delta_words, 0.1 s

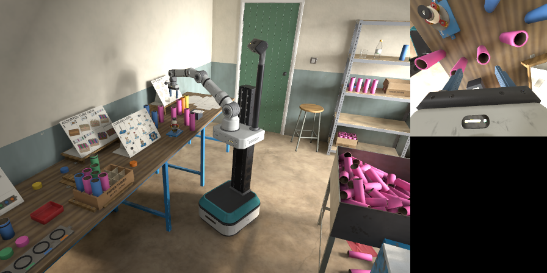R -298 759 2483, 0 100 0, -76 0 64, 76. Base. Camera 1057, 1 43 90, 100 -1 0

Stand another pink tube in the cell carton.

R left 1 near 2 tipaway 0 B491500500
